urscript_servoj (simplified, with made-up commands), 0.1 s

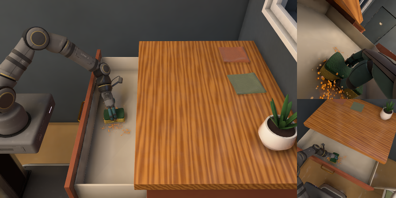R joints -61 55 -32 94 -25 59 138, 468 111 19, 17 -22 -96, 13 -96 24, 37, tips 13 14 105, 18 64 106, 4 64 106. Torso joints 493. Camera 624 -684 916, 0 71 -71, 100 -1 0
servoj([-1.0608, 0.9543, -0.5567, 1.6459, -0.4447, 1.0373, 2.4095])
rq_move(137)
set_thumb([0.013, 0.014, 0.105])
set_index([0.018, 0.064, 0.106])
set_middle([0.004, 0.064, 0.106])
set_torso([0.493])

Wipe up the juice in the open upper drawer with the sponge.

servoj([-1.0791, 1.0214, -0.5101, 1.4719, -0.3963, 1.1679, 2.4075])
rq_move(186)
set_thumb([0.013, 0.019, 0.104])
set_index([0.018, 0.059, 0.106])
set_middle([0.004, 0.060, 0.105])
